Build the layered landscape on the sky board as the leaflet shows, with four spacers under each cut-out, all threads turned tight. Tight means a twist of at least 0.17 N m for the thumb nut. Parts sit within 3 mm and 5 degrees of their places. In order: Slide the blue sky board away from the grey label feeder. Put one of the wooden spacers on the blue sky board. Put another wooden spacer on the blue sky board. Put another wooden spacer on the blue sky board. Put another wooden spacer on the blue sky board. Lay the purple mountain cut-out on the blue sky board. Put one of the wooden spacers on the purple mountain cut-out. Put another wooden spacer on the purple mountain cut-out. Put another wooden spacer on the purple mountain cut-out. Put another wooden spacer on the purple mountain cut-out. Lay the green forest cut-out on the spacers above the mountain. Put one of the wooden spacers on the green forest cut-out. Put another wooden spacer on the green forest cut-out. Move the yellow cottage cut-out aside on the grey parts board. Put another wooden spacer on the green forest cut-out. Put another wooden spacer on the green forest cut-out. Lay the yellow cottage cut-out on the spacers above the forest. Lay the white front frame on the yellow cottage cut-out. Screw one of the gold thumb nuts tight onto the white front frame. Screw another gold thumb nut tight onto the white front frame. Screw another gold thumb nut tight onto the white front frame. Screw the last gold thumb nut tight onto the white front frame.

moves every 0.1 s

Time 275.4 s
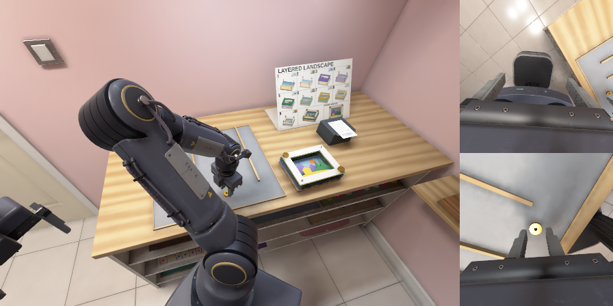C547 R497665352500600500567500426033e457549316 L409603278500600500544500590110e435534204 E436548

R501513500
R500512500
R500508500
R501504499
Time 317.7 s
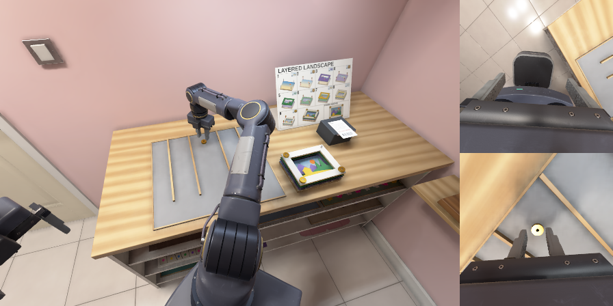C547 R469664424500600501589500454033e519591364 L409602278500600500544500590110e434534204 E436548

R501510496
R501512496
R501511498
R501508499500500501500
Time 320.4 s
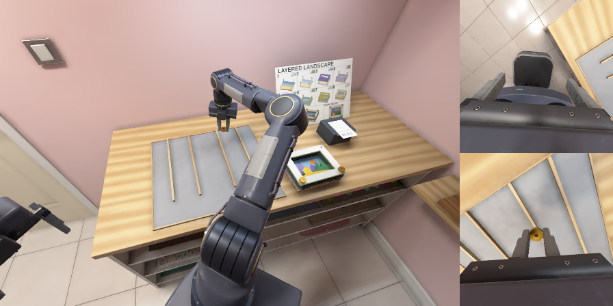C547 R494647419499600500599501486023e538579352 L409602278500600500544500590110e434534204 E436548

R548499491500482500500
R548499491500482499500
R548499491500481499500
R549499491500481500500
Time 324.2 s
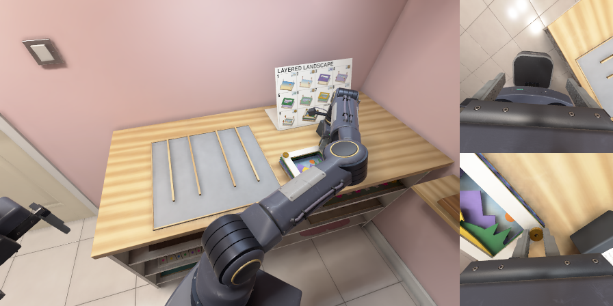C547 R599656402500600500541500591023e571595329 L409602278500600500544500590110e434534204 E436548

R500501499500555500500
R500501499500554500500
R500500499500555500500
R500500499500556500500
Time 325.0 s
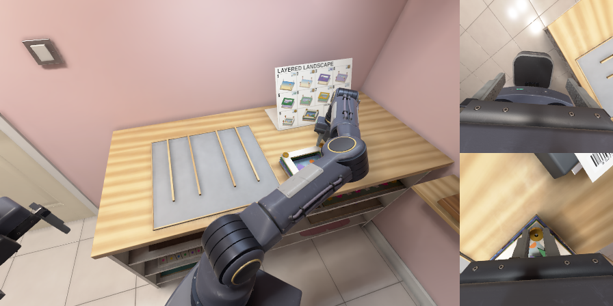C547 R600656402500600500587500451023e569592330 L409602278500600500544500590110e434534204 E436548

R500500499500554500500
R500500499500555500500
R499500499500554500500
R500500499500554500500
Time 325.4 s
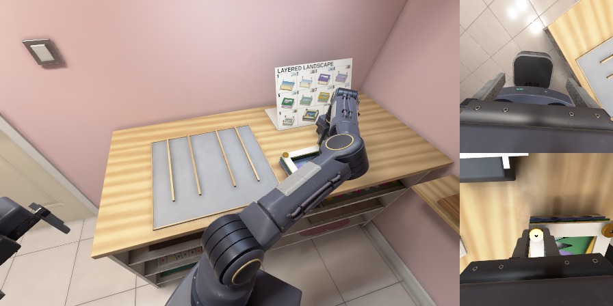C547 R600656402500600500524500403023e568591330 L409602278500600500544500590110e434534204 E436548

R500500499500553500500
R500500499500555500500
R500500499500555500500
R500500499500554500500
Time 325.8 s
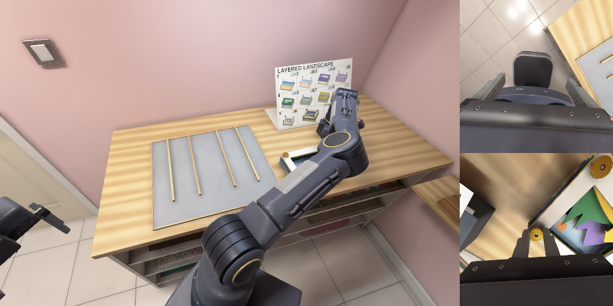C547 R600656402500600500446500416023e567590331 L409602278500600500544500590110e434534204 E436548

R499500499500555500500
R499500499500555500500
R500500499500555500500
R500500499500550500510
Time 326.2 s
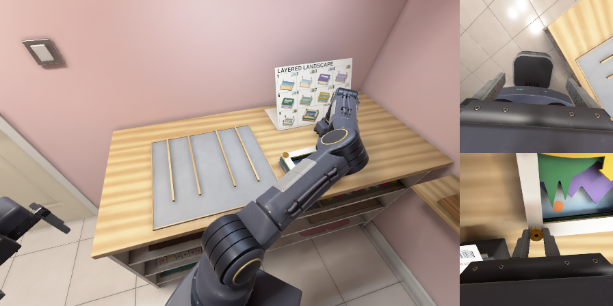C547 R599656402500600500401500483023e566588332 L409602278500600500544500590110e434534204 E436548

R500500499500531500500
R500500499500511500500
hold
R499499499500496500500
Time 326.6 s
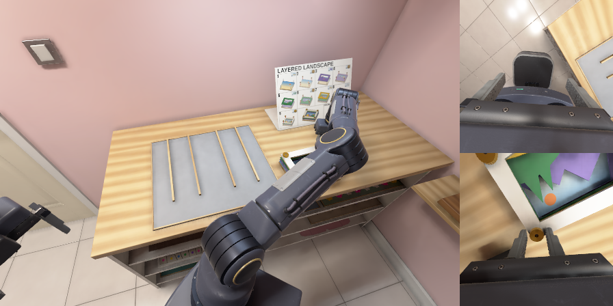C547 R600656402500600500401500511033e566588332 L409602278500600500544500590110e434534204 E436548

R499498499500477500500
R500498499500457500500
R500499499500447500500
R500499499500445500500
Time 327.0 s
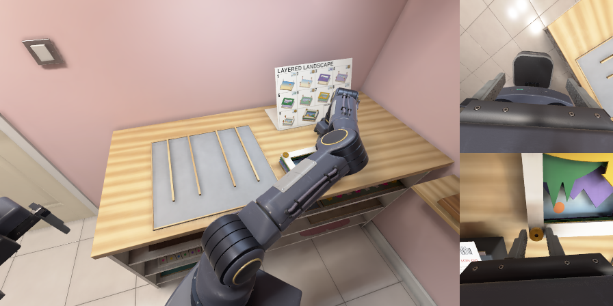C547 R599656402500600499409500458033e567589331 L409602278500600500544500590110e434534204 E436548

R499499499500446500500
R500499499500446500500
R500499498500445500500
R500499499500445500500
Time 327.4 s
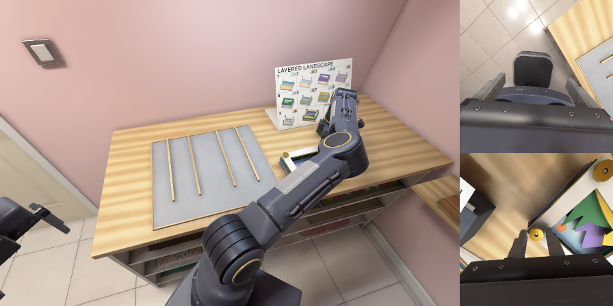C547 R599656402500600500469500405033e568590330 L409602278500600500544500590110e434534204 E436548

R500499499500446500500
R499499499500445500500
R500499499500445500500
R500499499500445500500
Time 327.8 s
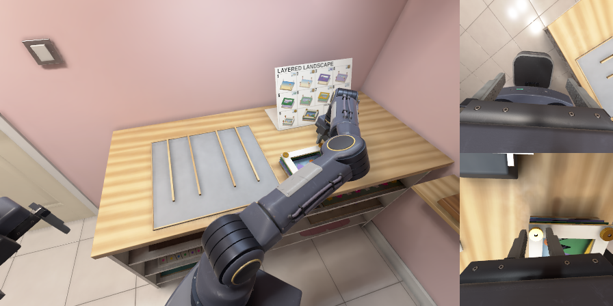C547 R600656402501600500549500413033e569592330 L409602278500600500544500590110e434534204 E436548

R499499499500446500500
R499500499500446500500
R500500499500446500500
R500499499500446500500
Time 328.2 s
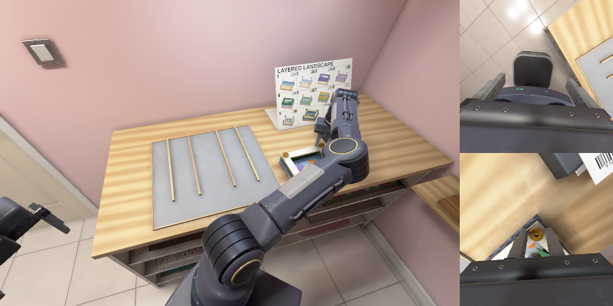C547 R599656402500600501597500475033e570593329 L409602278500600500544500590110e434534204 E436548

R500498499500445500500
R500499499500446500500
R500499499500446500500
R499499499500446500500
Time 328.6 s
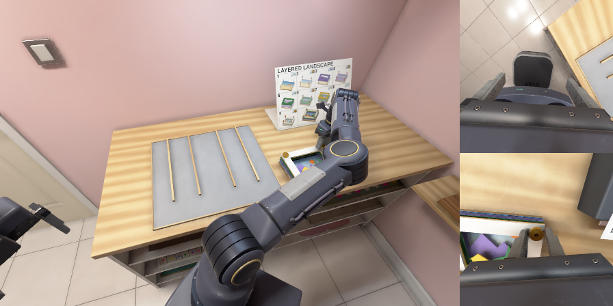C547 R599656402499600500584500555033e571595329 L409602278500600500544500590110e434534204 E436548

R500499499500446499500
R500499499500446500500
R500499499500445500500
R499499499501446500500
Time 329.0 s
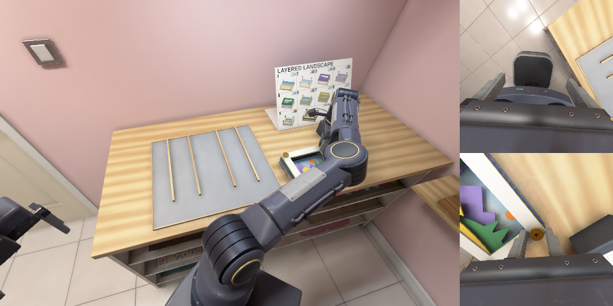C547 R600656402500600500517500598033e571596329 L409602278500600500544500590110e434534204 E436548

R499499499501445500500
R500499499500446500500
R500499499500446500500
R500499499500449500500
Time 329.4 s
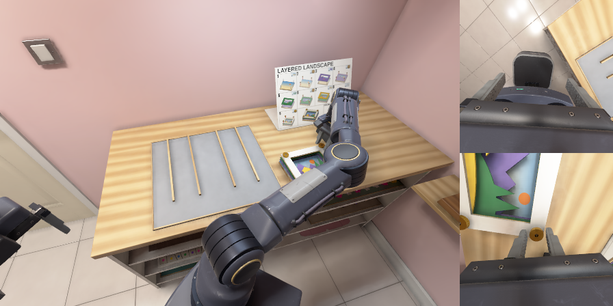C547 R599656402499600500439500579033e571598329 L409602278500600500544500590110e434534204 E436548

R500499499500468500500
hold
hold
R499499499500500500467
hold
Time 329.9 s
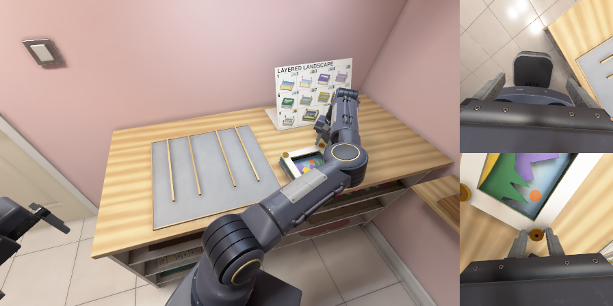C547 R599656402499600499419500559033e571598329 L409602278500600500544500590110e434534204 E436548

hold
hold
hold
hold
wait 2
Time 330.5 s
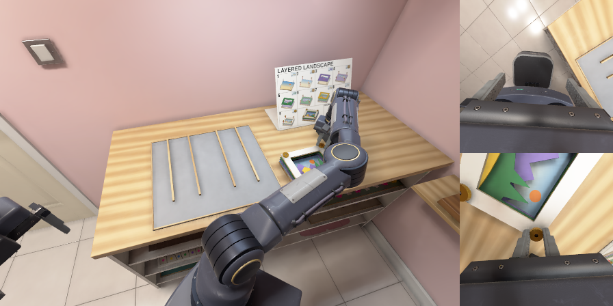C547 R599656402499600499419500559023e571598329 L409602278500600500544500590110e434534204 E436548

R500499499501523500500
R500499499501546500500
R500499499500555500500
R500499499500554500500
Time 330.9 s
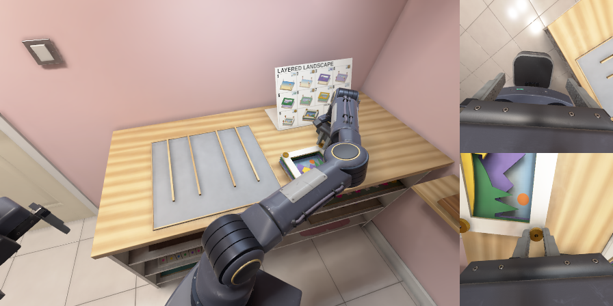C547 R599656402499600500461500592023e571597329 L409602278500600500544500590110e434534204 E436548

R500499499500555500500
R500499499500554500500
R500499499500555500500
R500499499500556500500
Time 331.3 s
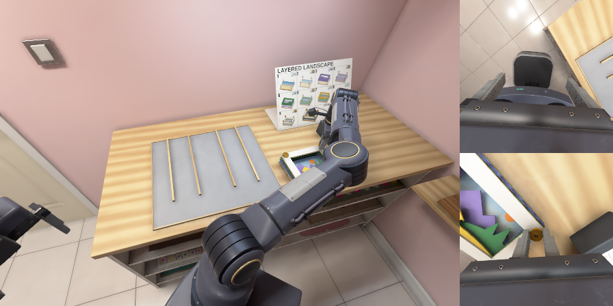C547 R599656402499600500532500595023e571596329 L409602278500600500544500590110e434534204 E436548

R500499498500554500500
R500499498500554500500
R500499498500554500500
R500499498500554500500
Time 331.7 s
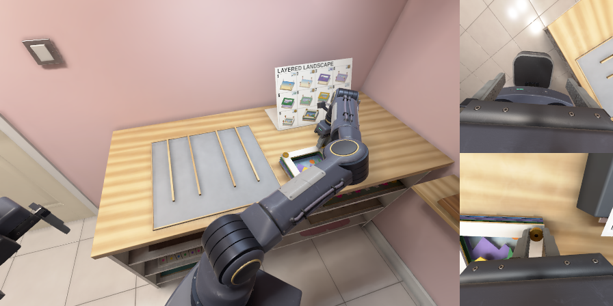C547 R599656402500600501595500531023e570594329 L409602278500600500544500590110e434534204 E436548

R500499498500554500500
R499499498499555500500
R499499498499555500500
R499499498500554500500
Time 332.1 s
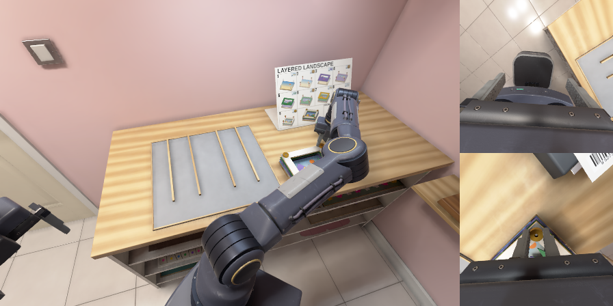C547 R600656402500600500587500451023e569593329 L409602278500600500544500590110e434534204 E436548

R499499498500553500500
R499499498500555500500
R499499499500556500500
R499499499500555500500
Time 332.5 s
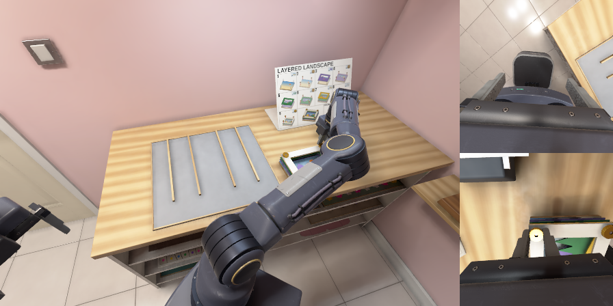C547 R600656402501600500525500403023e569591330 L409602278500600500544500590110e434534204 E436548

R499499499500555500500
R499499499500554500500
R499499499500554501500
R499499499500555500500
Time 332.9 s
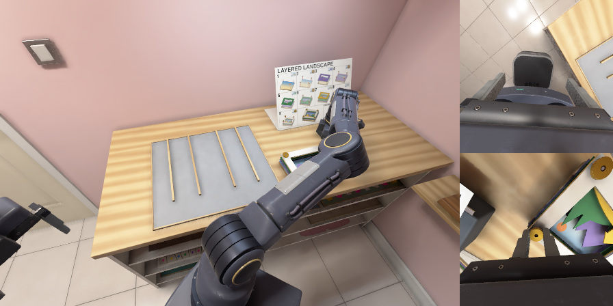C547 R600656402500600500446500416023e568590331 L409602278500600500544500590110e434534204 E436548

R499499499500555500500
R499499500500554500500
R499499500500554500500e495496504
R499499500500550500510
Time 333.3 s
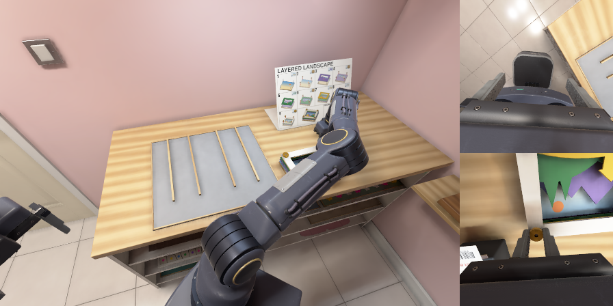C547 R599656402500600499401500484023e566588332 L409602278500600500544500590110e434534204 E436548

R499499500500531500500
hold
R500499500501501500500
R500499499
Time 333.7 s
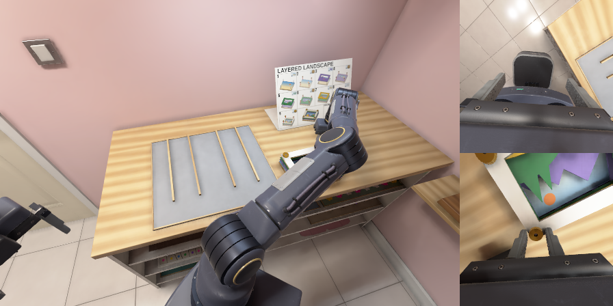C547 R599656402500600500401500511033e566587332 L409603278500600500544500590110e434534204 E436548

hold
R499499499500496500500
R499499499500477500500
R500499499500457500500
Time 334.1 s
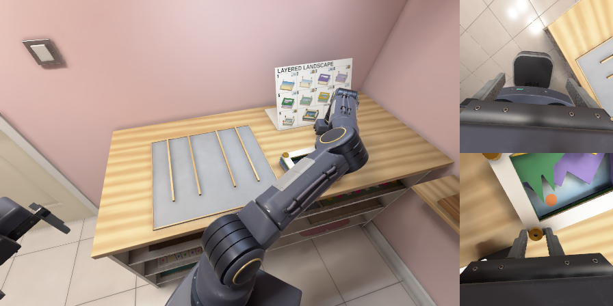C547 R599656402500600500400500497033e566587332 L409603278500600500544500590110e434534204 E436548

R501499498500447500500
R500499499500445500500
R500499499500445500500
R500499499500445500500
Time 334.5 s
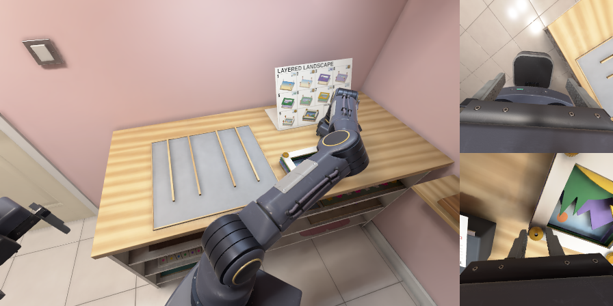C547 R599656402500600500426500433033e567589331 L409602278500600500544500590110e434534204 E436548

R500499499500445500500
R500500498500445500500
R500500499500446500500
R499499499500446500500
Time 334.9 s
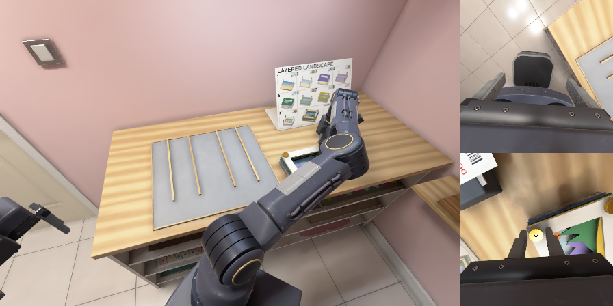C547 R600657402500600500510500400033e568591330 L409602278500600500544500590110e434534204 E436548

R499499499500446500500
R500499499500445500500
R500499499500446500500
R499499499500447500500
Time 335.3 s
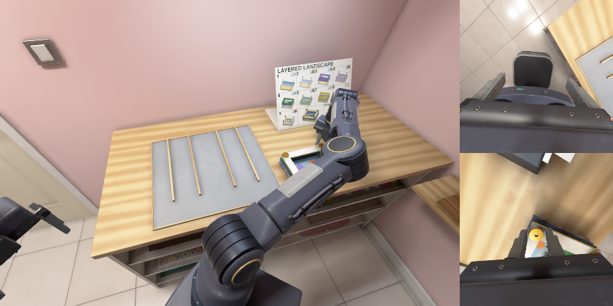C547 R599656402500600500579500439033e569592329 L409602278500600500544500590110e434534204 E436548

R499499499500445500500
R500499499500445500500
R500499499500446500500
R500499499500446500500
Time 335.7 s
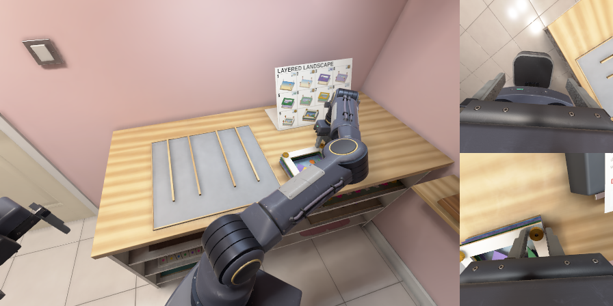C547 R599656402500600500599500516033e570594329 L409602278500600500544500590110e434534204 E436548

R500499499500445500500
R500499499500445500500
R499499500501446500500
R499499499501445500500
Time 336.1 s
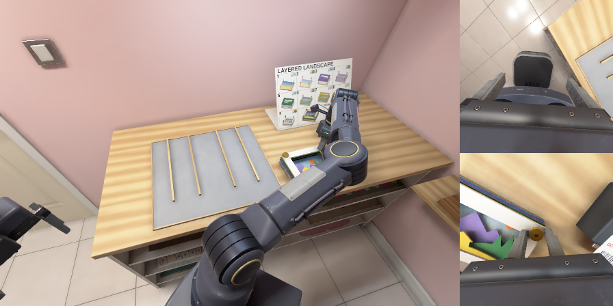C547 R599656402499600500555500584033e571596329 L409602278500600500544500590110e434534204 E436548

R500499499500446500500
R500499499500445499500
R499499499500446500500
R500499499500445500500
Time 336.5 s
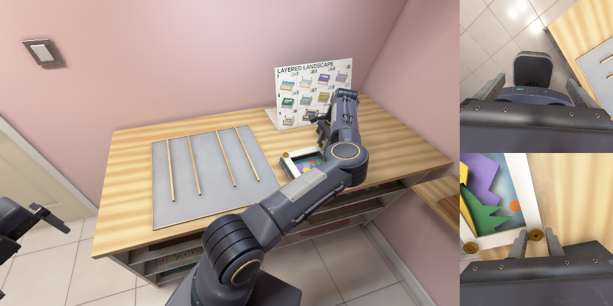C547 R599656402500600500476500597033e571597329 L409602278500600500544500590110e434534204 E436548

R500500499500446500500
R500500499501449500500
R500499499501469500500
R500499499500489500500
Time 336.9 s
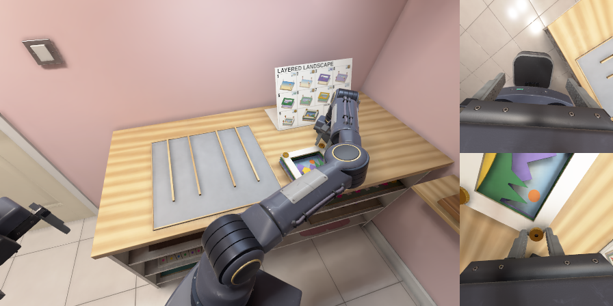C547 R599657402500600500420500560033e571598329 L409602278500600500544500590110e434534204 E436548

hold
R499499499500500500467
hold
R500498499
hold
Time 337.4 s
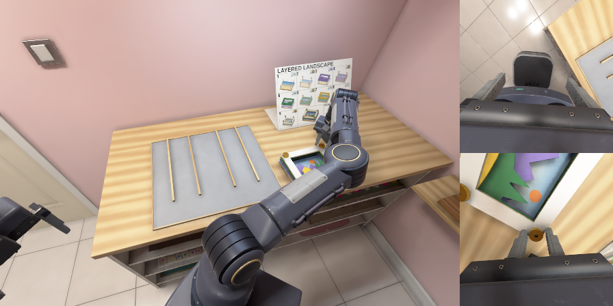C547 R599656402500600500419500559028e571598329 L409602278500600500544500590110e434534204 E436548

hold
hold
hold
hold
R500499499500523500500
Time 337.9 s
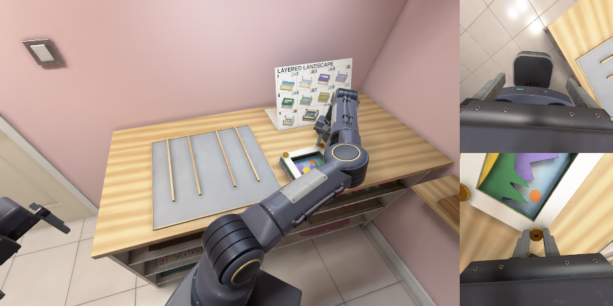C547 R599656402500600500419500559022e571598329 L409602278500600500544500590110e434534204 E436548

R500499499500546500500
R500499499500554500500
R500499499500555500500
R500499499500555500500
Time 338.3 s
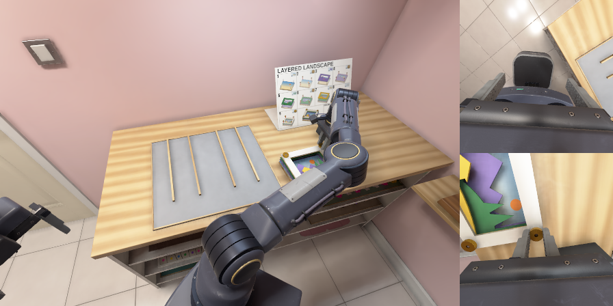C547 R599656402500600500491500600022e571597329 L409602278500600500544500590110e434534204 E436548

R500499499500554500500
R500499499500555500500
R500499499500554500500
R500499499500554500500
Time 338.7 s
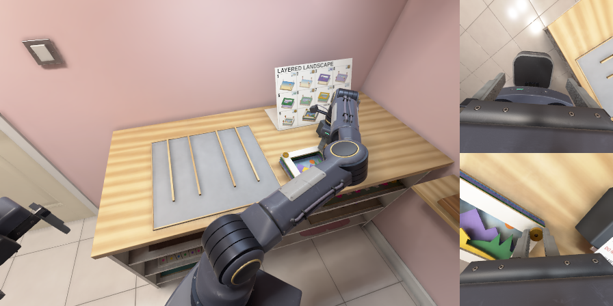C547 R599656402500600500567500575022e571595329 L409603278500600500544500590110e434534204 E436548

R500499499500555500500
R500499499500555500500
R499499499500555500500
R499499499500555500500
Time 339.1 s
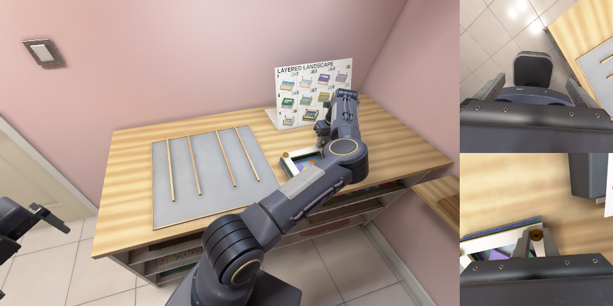C547 R599657402500600501600500500022e570594329 L409602278500600500544500590110e434534204 E436548

R499499499500555500500
R499499499500553500500
R499499499500553500500
R499499499500554500500
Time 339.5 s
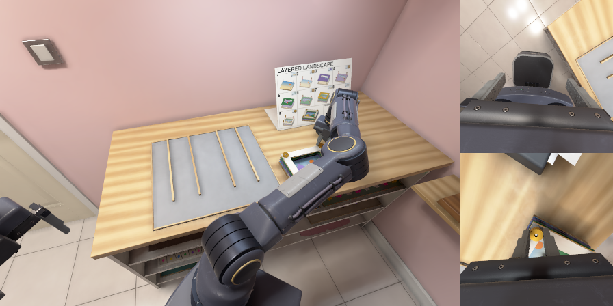C547 R600657402501600500569500428022e569592329 L409602278500600500544500590110e434534204 E436548

R499499499500555500500
R499499499500554500500
R499499499500554500500
R499499499500554500500
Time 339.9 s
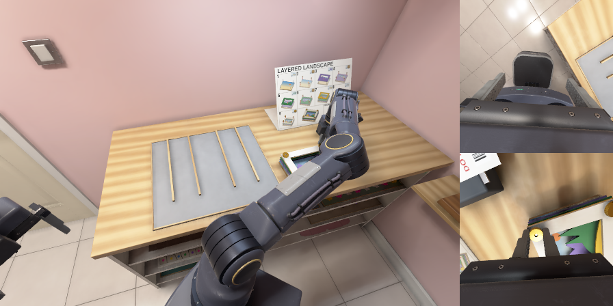C547 R600657402501600500494500400022e568591330 L409602278500600500544500590110e434534204 E436548

R499499499500554500500
R499499499500554500500
R499499499500555500500
R499499499500555500500
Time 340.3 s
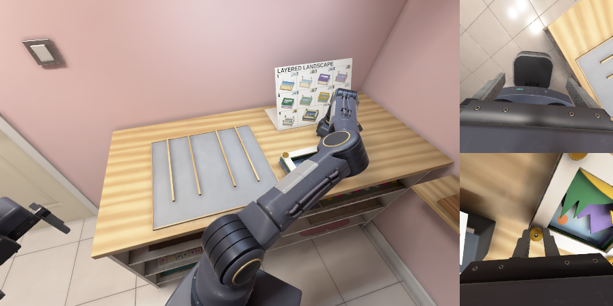C547 R599657402500600499422500437022e567589331 L409602278500600500544500590110e434534204 E436548

R499499499500555500500
R499499499500554500500
R499499499500550500511
R499499499500532500500
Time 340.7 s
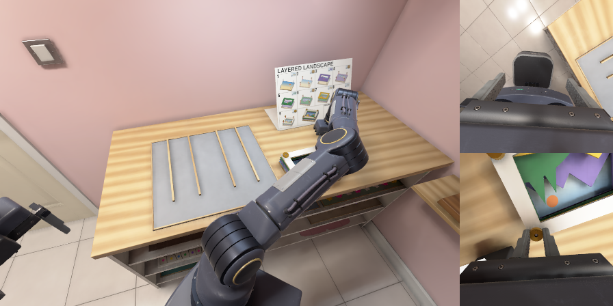C547 R599657402500600499400500507022e566588332 L409602278500600500544500590110e434534204 E436548

R500499499500511500500
hold
R500499499
hold
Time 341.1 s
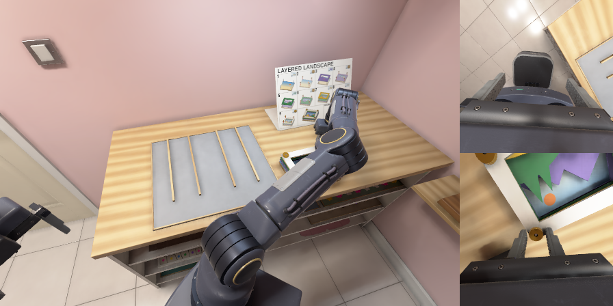C547 R599657402500600499401500511033e566588332 L409602278500600500544500590110e434534204 E436548

R500499499501496500500
R500499499501477500500
R500499499500457500500
R499500499500447500500
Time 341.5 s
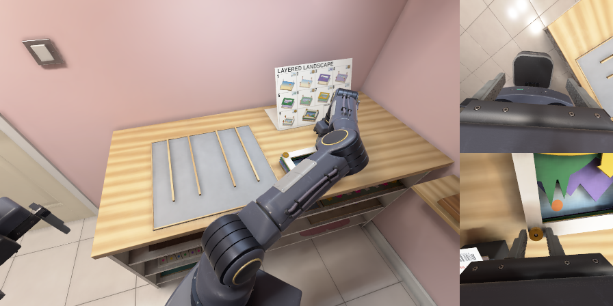C547 R599657402500600500405500468033e567589331 L409602278500600500544500590110e434534204 E436548

R500499499500446500500
R500499499500446500500
R500499499500445500500
R500499498500445500500
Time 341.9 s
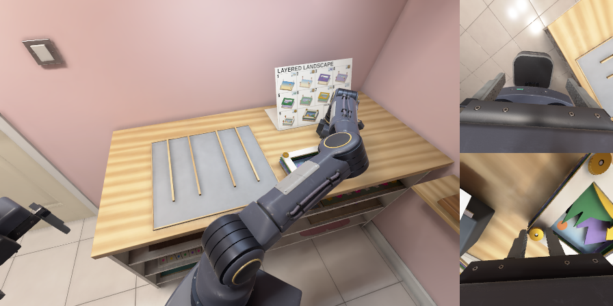C547 R599657402500600500459500409033e568590331 L409602278500600500544500590110e434534204 E436548

R500499499500446500500
R500499499500445500500
R500499499500445500500
R499499499500445500500
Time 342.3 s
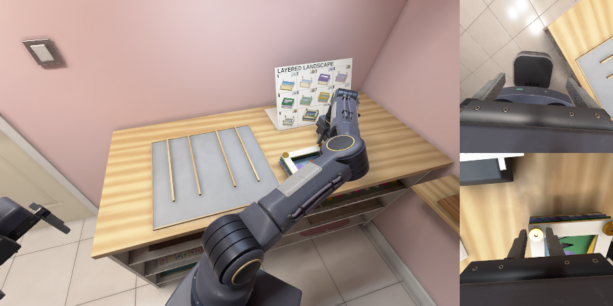C547 R600657402500600500540500408033e569592330 L409602278500600500544500590110e434534204 E436548

R499499499500446500500
R500499499500446500500
R500500499500447500500
R500500499500446500500
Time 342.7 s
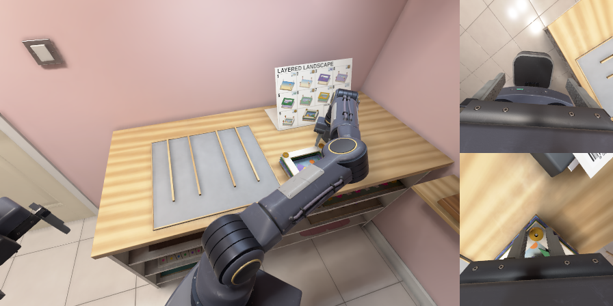C547 R599657402500600500594500466033e570593329 L409602278500600500544500590110e434534204 E436548

R499499499500445500500
R499499499500446500500
R500499499500446500500
R500499499500446500500
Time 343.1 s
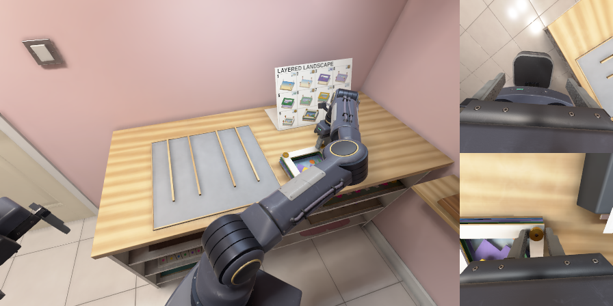C547 R599657402500600500589500545033e570595329 L409602278500600500544500590110e434534204 E436548

R500499499500446500500
R500499499501445500500
R499499500501446500500
R500499499500445499500
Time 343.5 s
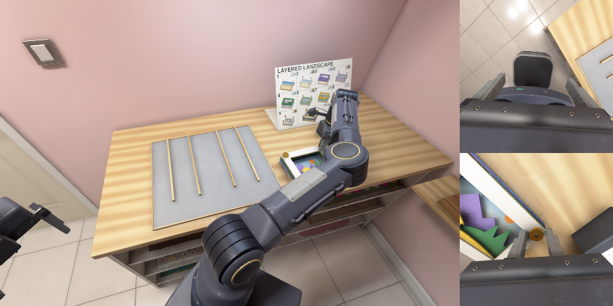C547 R599657402500600500527500596033e571596329 L409602278500600500544500590110e434534204 E436548

R500499499500445500500
R499499499500445500500
R499499499500445500500
R500499499500445500500
